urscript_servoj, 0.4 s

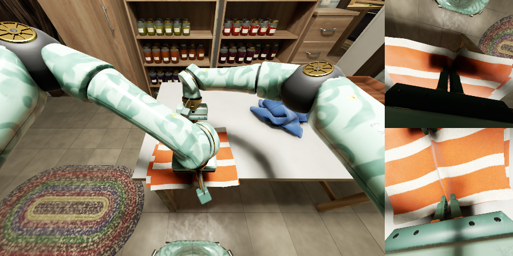R joints 109 2 -110 63 -93 99 -154, 530 3 22, -26 0 -97, -1 100 1, 9. L joints 119 6 -112 122 106 -81 140, 372 -4 19, 17 0 -99, 0 100 0, 6. Torso joints 218. Base. Head 0 49. Camera 198 0 428, 66 0 -75, 0 -100 0
servoj([1.8994, 0.0273, -1.9283, 1.1076, -1.6234, 1.7278, -2.6947]) # right
rq_move(233) # right
servoj([2.0755, 0.1042, -1.9633, 2.1301, 1.8504, -1.4207, 2.4387]) # left
rq_move(240) # left
set_torso([0.218])
set_base([0.000, 0.000, 0.0000])
set_head([0.0024, 0.8487])

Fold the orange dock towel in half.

servoj([1.9041, 0.0264, -1.9280, 1.1050, -1.6229, 1.7312, -2.6976]) # right
rq_move(244) # right
servoj([2.0833, 0.1067, -1.9587, 2.1312, 1.8607, -1.4207, 2.4339]) # left
rq_move(239) # left
